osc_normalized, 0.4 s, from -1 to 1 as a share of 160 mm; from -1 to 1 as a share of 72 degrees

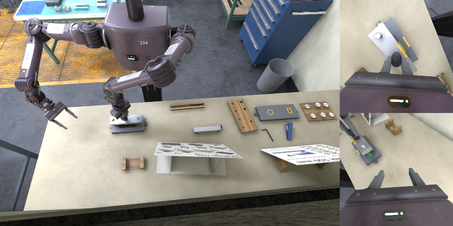R 391 -413 1018, 34 62 -71, 88 -48 0, 70. L 326 -118 985, 0 0 -100, -82 57 0, 27. Base. Camera 797 159 1922, -48 0 -88, -3 100 2

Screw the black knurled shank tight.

[0.000, 0.000, 0.000, 0.000, 0.000, 0.000, -0.27, -0.002, 0.000, -0.002, 0.000, 0.001, -0.492, 0.33, 0.000, 0.000, 0.000]
